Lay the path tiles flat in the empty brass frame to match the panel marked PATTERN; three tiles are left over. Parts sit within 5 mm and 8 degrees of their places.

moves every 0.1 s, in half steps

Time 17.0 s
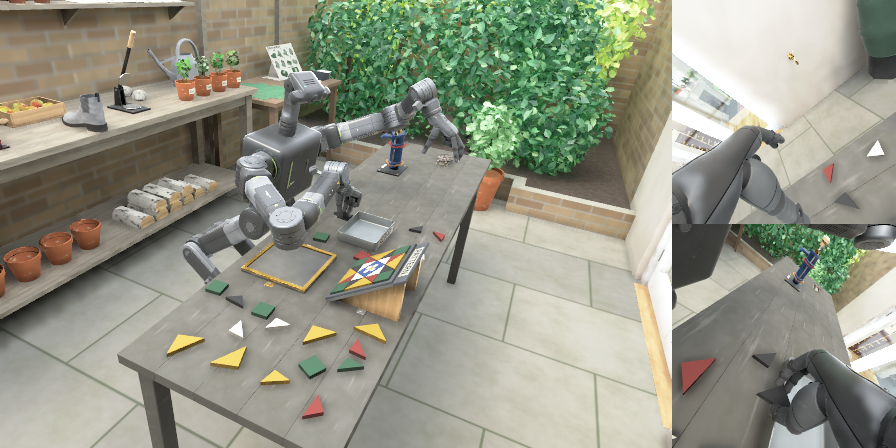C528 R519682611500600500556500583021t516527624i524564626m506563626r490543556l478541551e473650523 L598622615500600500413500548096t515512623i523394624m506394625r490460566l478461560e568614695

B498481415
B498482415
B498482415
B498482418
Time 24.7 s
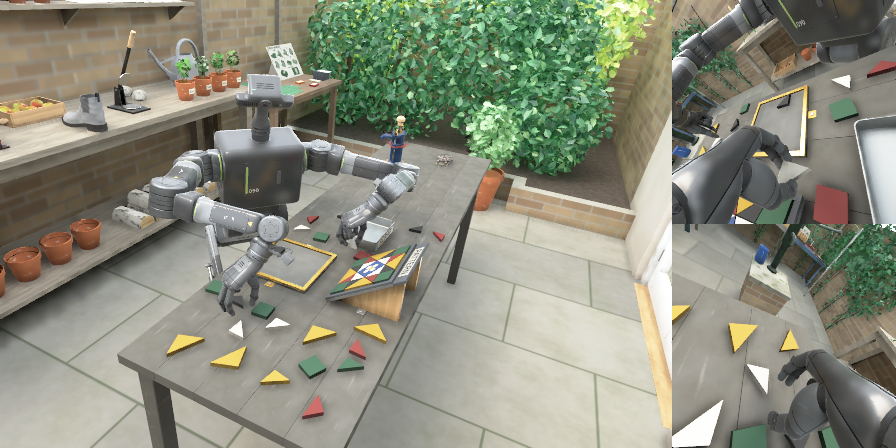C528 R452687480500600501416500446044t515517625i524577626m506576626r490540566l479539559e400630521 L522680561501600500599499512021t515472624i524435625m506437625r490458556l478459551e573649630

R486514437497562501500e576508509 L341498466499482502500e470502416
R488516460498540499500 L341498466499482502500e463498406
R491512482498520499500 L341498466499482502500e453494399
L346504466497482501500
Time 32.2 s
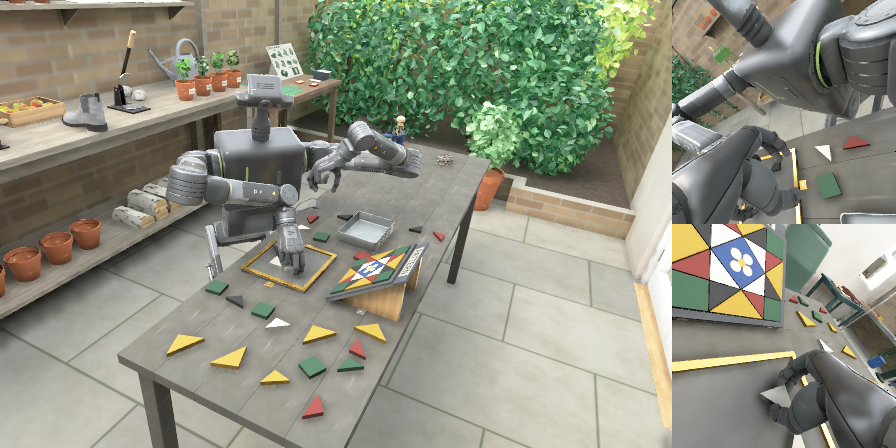C528 R483694540501600499533499406022t515527624i524564625m506565626r490542556l478541551e409623524 L501650595500600500599500489044t515483624i524424625m506424625r490460566l478461560e574638635

Rt500499500i500501500m500501500 L471556524500552500500
Rt500499500i500502500m500502500 L461580531500574500500
R497494501t500498500i500502500m500502500 L452596537500588500500e474552421
R496486499t500497500i500503500m500503500 L449596538500592500500e465554410
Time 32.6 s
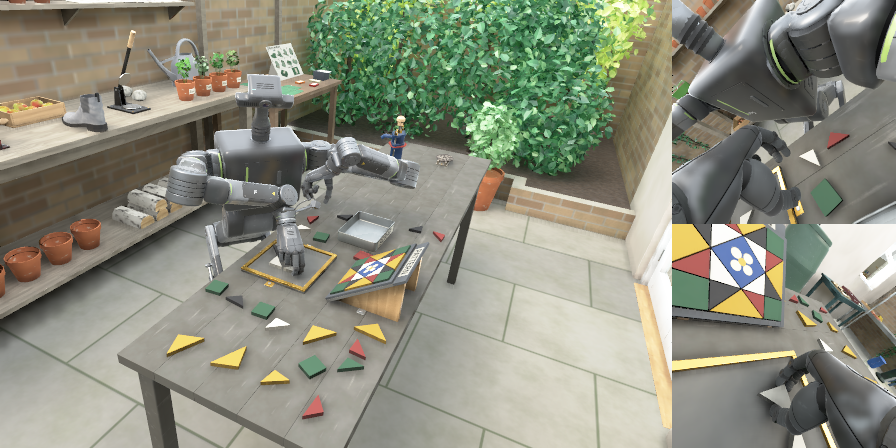C528 R482695540501600499533499406026t515526624i524566626m506567626r490542556l478541551e409623524 L495664600500600500586500449044t515483624i524424625m506424625r490460566l478461560e571646624

R481470492500492500500t500491500i500510500m500510500r500500503l500500502 L451594539500590500500e454558408
R460460484502482501500t500487500i499514500m500513500r500499504l500499503 L454594539500588500500e443566407
R422460465502464501500t500484500i499516500m500516500r500497505l501498506e364478496 L456588535500582500500e437564415
R389470453502450501500i500512500m500512500r500499505e307496508 L461576531500572500500e438556428
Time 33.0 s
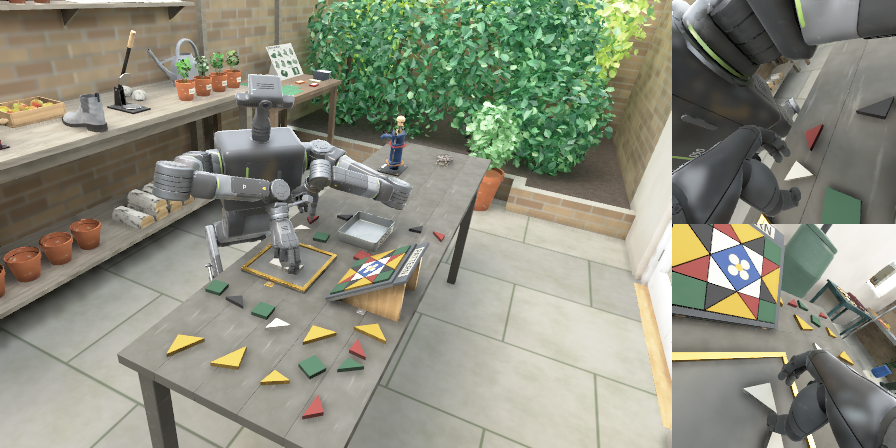C528 R476689537500600500544500410052t515513625i524580626m506580626r490541560l478540555e397619523 L486682607500600500544500410044t515483624i524424625m506424625r490460566l478461560e561657607

R367484442500440500500r500500504l500500503e272518527 L470554523500552500500e450538449
R363494442500438500500r500501503l500500502e271536553 L480534515500534500500e470514467
R372498443500440500500r500500502l500500502e295544575 L492516509500516500500e487498484
R379498446500442500500r500500502e327550585
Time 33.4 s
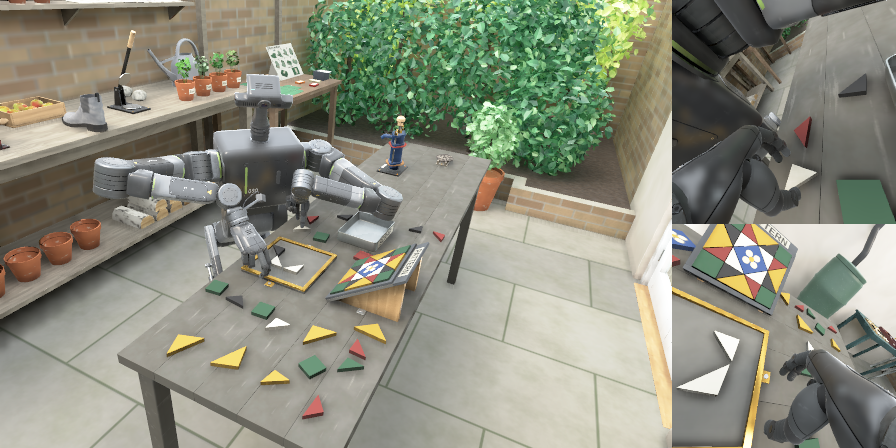C528 R451687525500600500575500433065t515507624i524587626m506587626r490541565l479540559e355624531 L482690610500600500518500402044t515483624i524424625m506424625r490460566l478461560e555662599

R389502450500446500500e364550584
R397508453500450500500e397546575 L502498501
R416518464499460502500e431540557
R442518475497472501500e461526536
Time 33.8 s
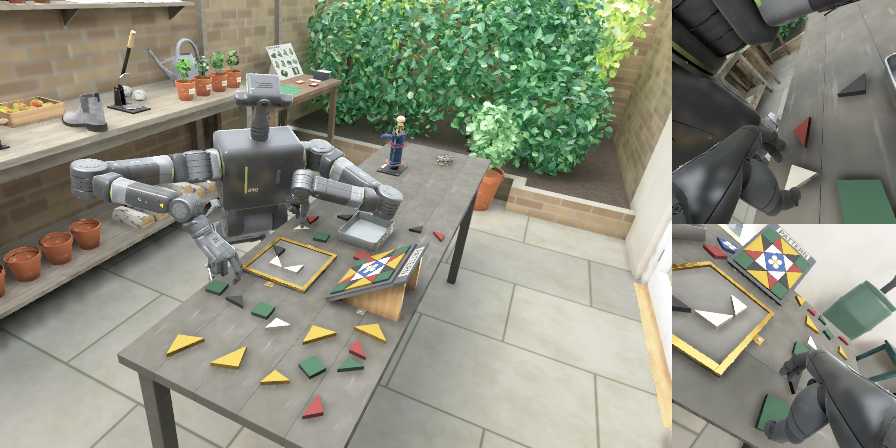C528 R432689516501600501592500460066t515506624i524587626m506587626r490541566l479540559e334633545 L482691610500600501518501402044t515483624i524424625m506424625r490460566l478461560e555661599

R470514487499484502500
R489504495499492502500
R499500502
hold
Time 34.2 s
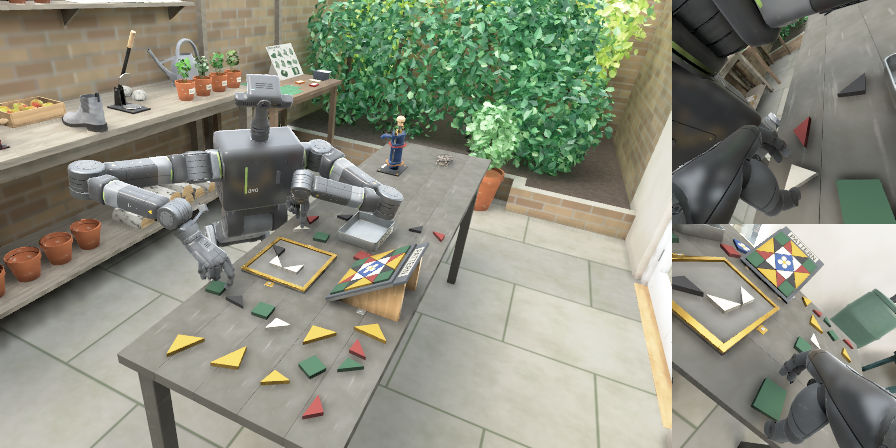C528 R428691514500600500594500467066t515506624i524587626m506587626r490541566l479540559e332634548 L482691610500600500518500402044t515483624i524424625m506424625r490460566l478461560e555661599

R501498503500500500500
hold
hold
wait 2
R502498504 L503498502
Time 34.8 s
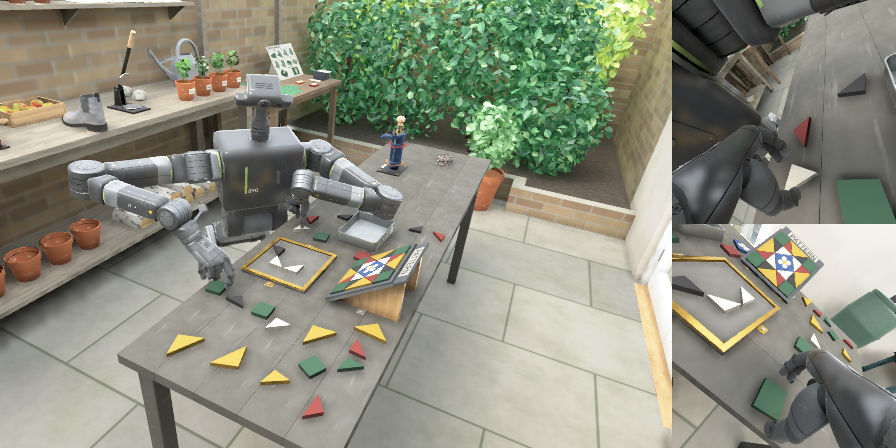C528 R428691514500600500594500467066t515506624i524587626m506587626r490541566l479540559e332635548 L482691610500600501518501402044t515483624i524424625m506424625r490460566l478461560e555661599

R504496505 L505498503
hold
hold
hold
L501502503t500499500
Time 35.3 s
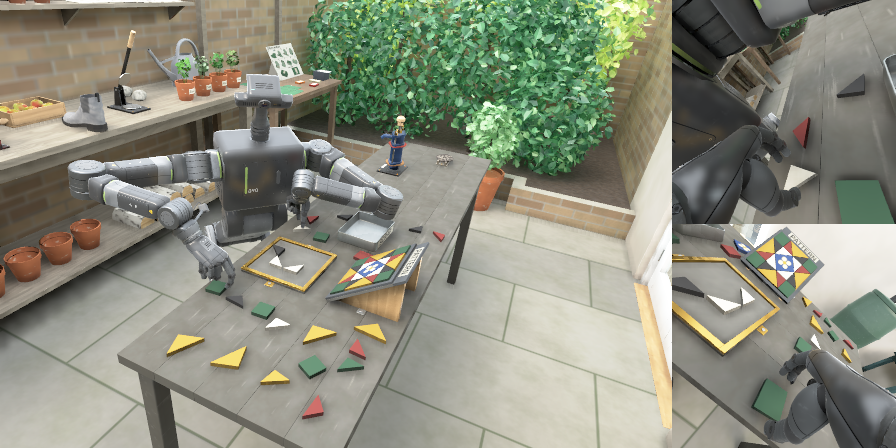C528 R428691514500600500594500467066t515506624i524587626m506587626r490541566l479540559e332634547 L483690610500600500518500402044t515483624i524424625m506424625r490460566l478461560e555661600

L501514503t500495500i500505500m500505500
L501526503
L501528503t500495500i500505500m500505500
L501524503t500496500i500505500m500505500
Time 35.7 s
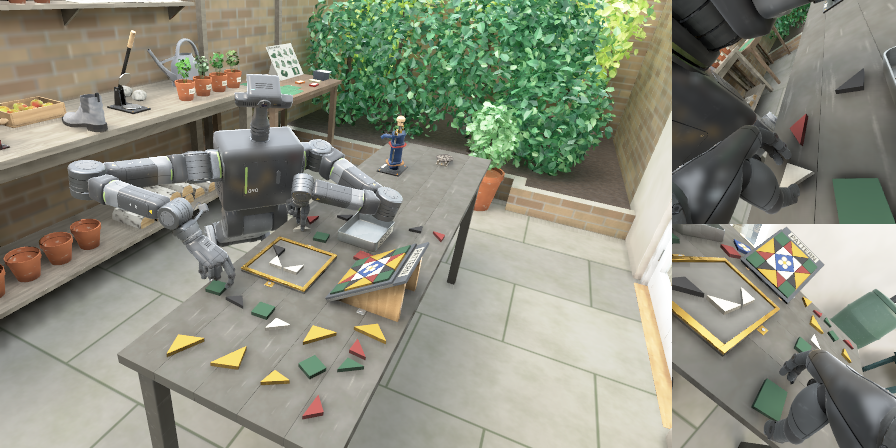C528 R428691514500600500594500467066t515506624i524587626m506587626r490541566l479540559e332634547 L482694610500600501518501402034t516478624i524428625m506429625r490460566l478461560e555664601

L501516503t499496500i500505500m500505500
Lt499496500i500505500m500505500
L501502503t500496500i500505500m500505500
Lt500495500i500505500m500505500
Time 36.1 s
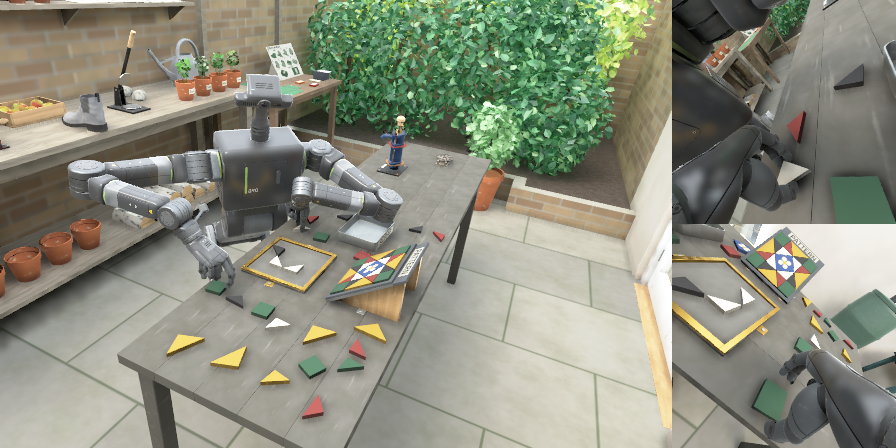C528 R428691514500600500594500467066t515506624i524587626m506587626r490541566l479540559e332634548 L482697610500600500518500402025t515475625i524434625m506435625r490460566l478461560e555665601

Lt500499500i499505500m500505500
Lt500495499i499501499m500501499
Lt501489497i499503498m500503498r500500498l501499498
L502500501t501483496i499505498m500505497r500500497
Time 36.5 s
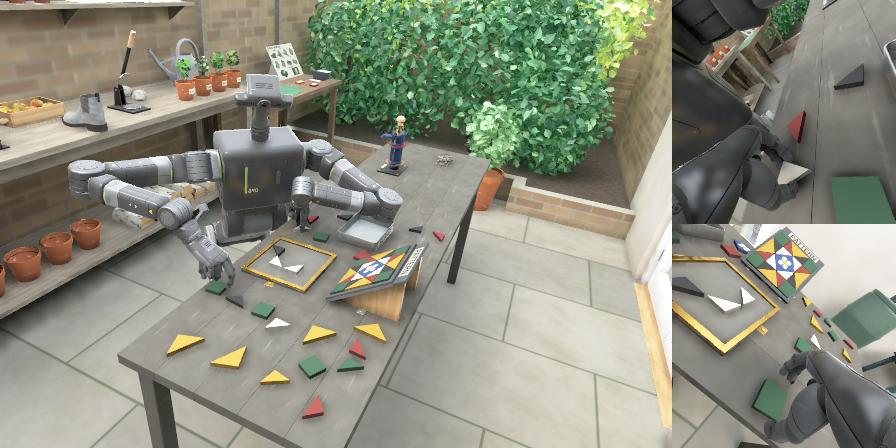C528 R428691514500600500594500467066t515506624i524587626m506587626r490541566l479540559e332634547 L482697610500600500518500402023t515474624i524435625m506436625r490460565l479461559e555665601

L502492504i499506499l501499497
L502480501i499507498r500500497
L499466484503498499500t501487496i499508498m500507497r500500497l500500498
L492456458506494502500r500500497l500500498e491468474
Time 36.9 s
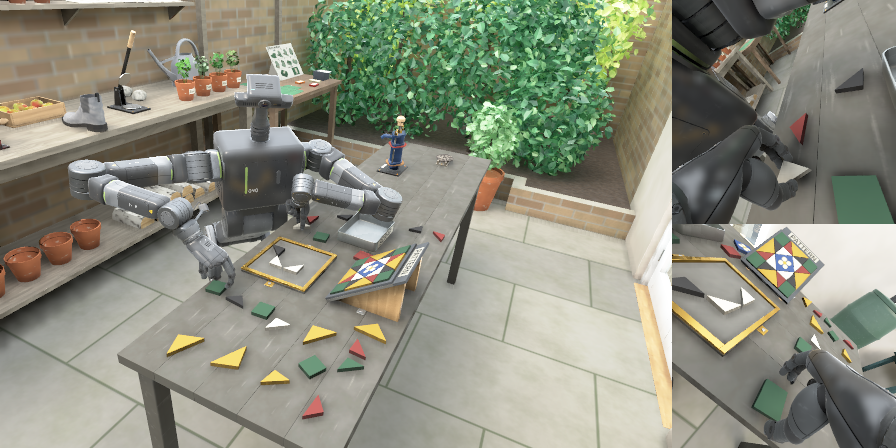C528 R428691515500600500594500467066t515506624i524587626m506587626r490541566l479540559e332634547 L482693608500600501519501402021t515472624i524435625m506436625r490460562l479460556e555664600

L485446417515490503500e483446461
L479442379523488506500m500507498r500499497l500499498e468440448
L475458356527486507500e455442442
R501500503 L475484354527484507500e442470443
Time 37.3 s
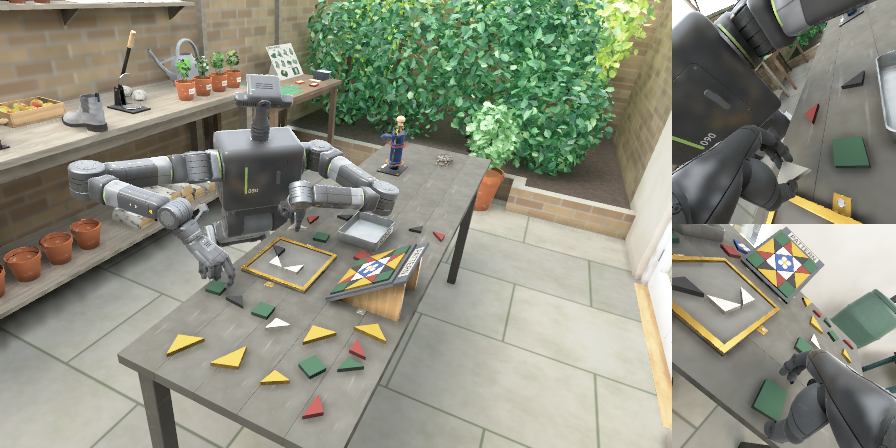C528 R428691514500600500594500467066t515506624i524587626m506587626r490541566l479540559e332635548 L478684586495599516527517405021t515473624i524436625m506436625r490459559l478459553e550654591

L478508363524486507500r500499498l500499498e435490446
L480520384520488506500e437492451
L488526416514492505500e450494463
L492522445508494503500r500499499l500500499e464498475
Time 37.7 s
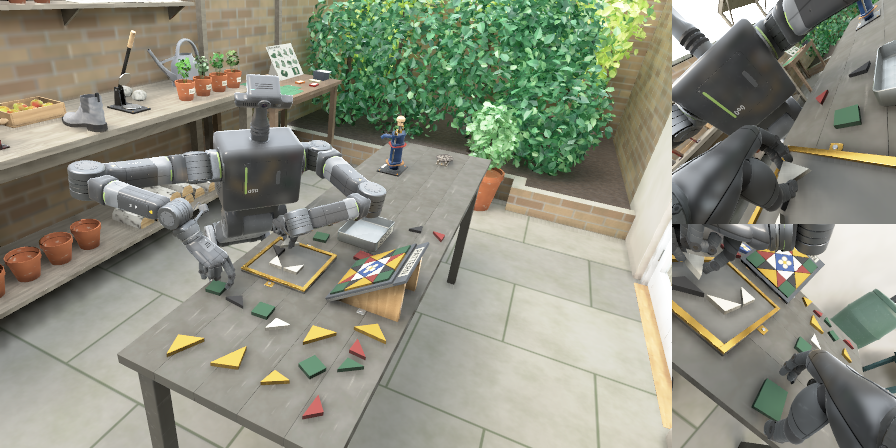C528 R428691514500600500594500467066t515506624i524587626m506587626r490541566l479540559e332635547 L475687565490595529533530411021t515473624i524436625m506436625r490458557l478458552e539651582

L497514476
L499506494
hold
hold
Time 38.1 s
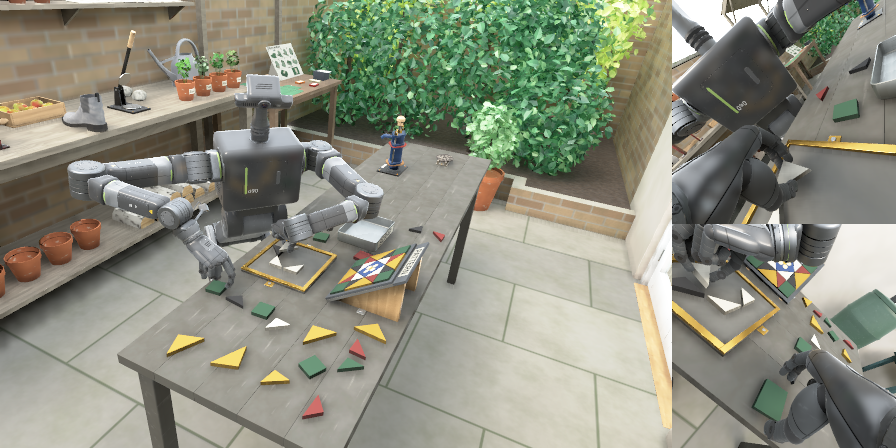C528 R428691515500600500595500467066t515506624i524587626m506587626r490541566l479540559e332635548 L474688563489595529533531411021t515473624i524436625m506436625r490458556l478458551e536652581

hold
R502512501t500503500i500499500m500497500 L501504498506500502500
R502524501t500505500i500497500m500495500 L502512497509500504500
R503530502 L501520498509502504500
R502522501t500504500i500496500m500494500 L500522500
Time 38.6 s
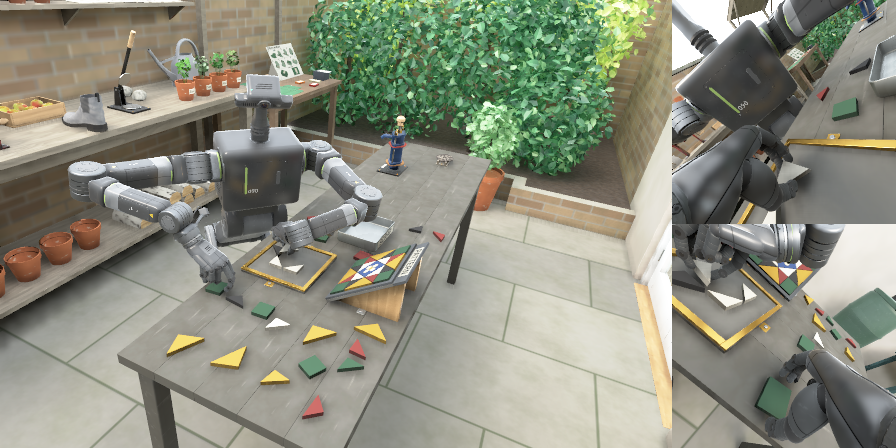C528 R428695514500600500594500467058t515510624i524585626m506583626r490541566l479540559e332635547 L475691563487593533532536412021t515473624i524436625m506436625r490458556l478458551e535654580

R501514503t500504500i500496500m500494500 L498516503
R501506503t500504500i500496500m500494500 L498508506500502500500
Rt500504500i500495500m500494499
Rt500504500i500495500m500494500 L499500504
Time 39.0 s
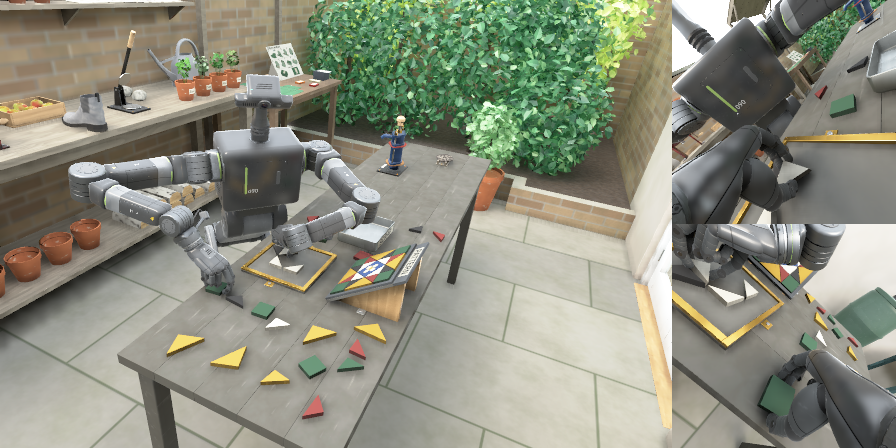C528 R428697514500600500594500467049t515514624i524580626m506577626r490541566l479540559e332636547 L474693563488593534531536412021t515473624i524436625m506436625r490458556l478458551e534656580

Rt500499500i500494500m500499500
Ri500494500
Ri500494500
Rt500504499i499498499m500497499
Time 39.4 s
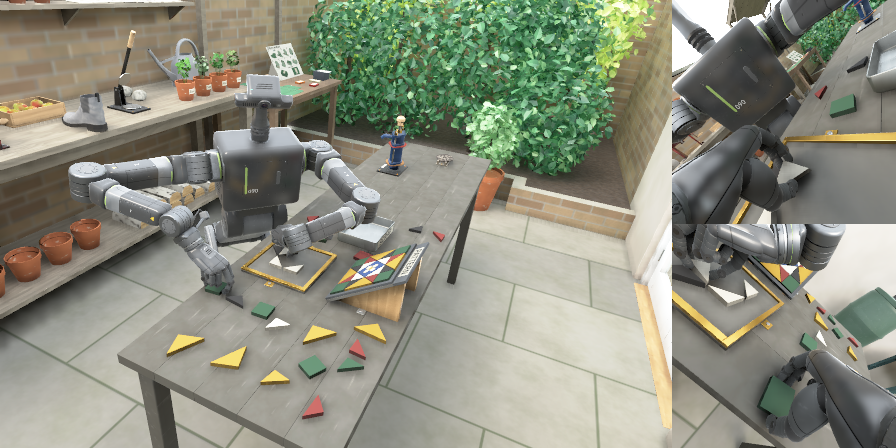C528 R428697514500600500595500467047t515513625i524574626m506576626r490541566l479540559e332636547 L474693563488593534531536412021t516472624i524436625m506436625r490458556l478458551e534656580

Rt501511499i499498499m500495499r500500498l500500499
Rt501517498i499495499m500492498r500500497l500500497 Lt500493499i499504499m500504499
Rt501516498i499493499l501500497 L501502503t499500500i500501500m500501500
Ri499492499m500492498r500500497 Lt500501500i500499500m500499500
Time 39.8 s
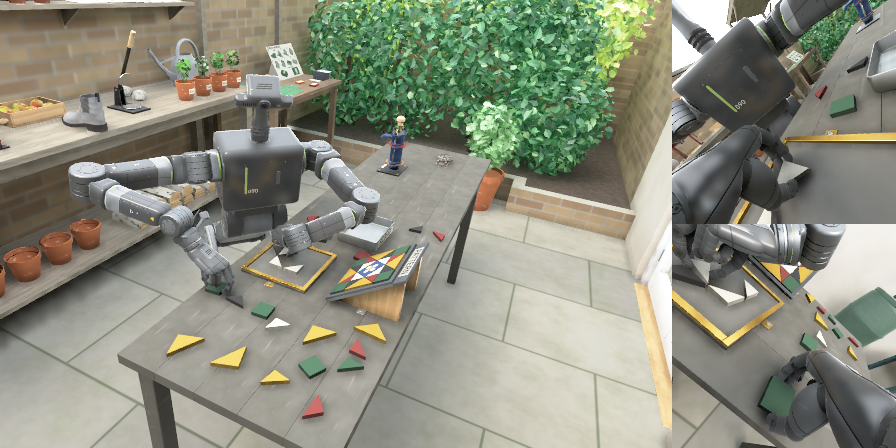C528 R428697515500600500595500467044t515516624i524574625m506574625r490541563l479540557e332636547 L474693563488593534531536412022t516473624i524435626m506436626r490458556l478458551e534656580

Rt501515498r500500497l501501498 Lt500502500i500499500m500498500
Rl500500498 L501500503t500503500i500498499m500498499
Rr500500497l500500498 L501492503t500504500i500498499m500498499
Rl500500498 L504480498492494497500t500512500i499491499m500490499r500501502l501502502
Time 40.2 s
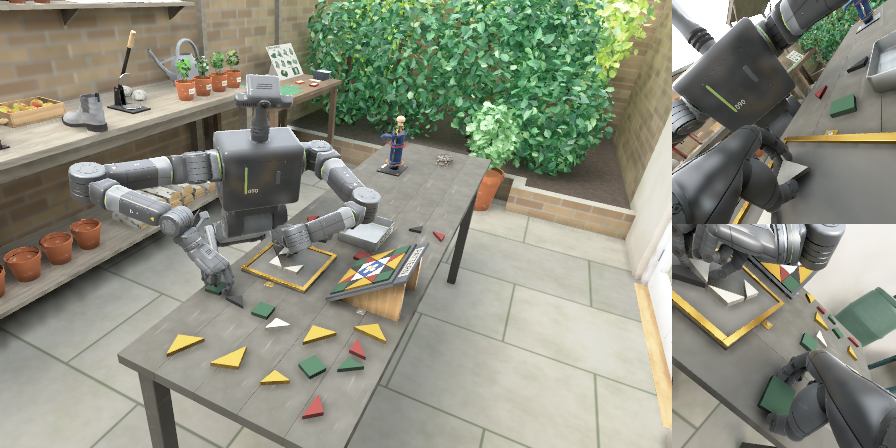C528 R428697515500600500594500467043t515515624i524574625m506574625r491540560l479540555e332636547 L474693563488593534531536412026t516474624i525432625m506433625r490458556l478458551e534656580

Rr499501497l500501498 L506462487477482491500t499518500i499485500m500484500r500502506l501503503
L512460465465460483500t499518500i499483500m500482500l501502505e541444518
L516472438462432478500t500510500e548442526
R502492501r500501498l500501498 L519488413468410476500i500495500r500500502l500500503e544454528
